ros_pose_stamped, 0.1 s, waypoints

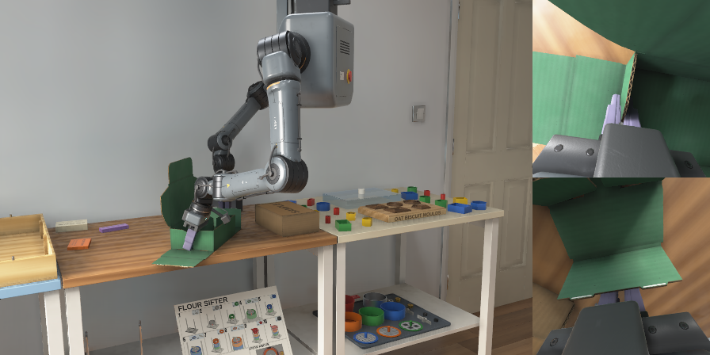R 412 -156 40, 0 0 -100, 99 11 0, 14. L 384 184 19, 35 4 -94, 11 -99 0, 7. Base. Camera -455 1664 515, 35 -92 -16, -94 -35 -2
right_pose: {position: {x: 0.4115, y: -0.1563, z: 0.0399}, orientation: {x: 0.669, y: 0.744, z: -0.001, w: 0.002}}
right_gripper: {position: 0.0140}
left_pose: {position: {x: 0.3845, y: 0.1840, z: 0.0190}, orientation: {x: -0.982, y: -0.052, z: -0.179, w: 0.010}}
left_gripper: {position: 0.0066}
base: {forward: 0.0000, left: 0.0000, turn_left: 0.000}

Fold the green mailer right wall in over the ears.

right_pose: {position: {x: 0.4068, y: -0.1444, z: 0.0208}, orientation: {x: 0.669, y: 0.743, z: -0.016, w: 0.019}}
left_pose: {position: {x: 0.3801, y: 0.1839, z: 0.0087}, orientation: {x: -0.984, y: -0.048, z: -0.171, w: 0.009}}
left_gripper: {position: 0.0000}
base: {forward: 0.0005, left: 0.0000, turn_left: 0.000}
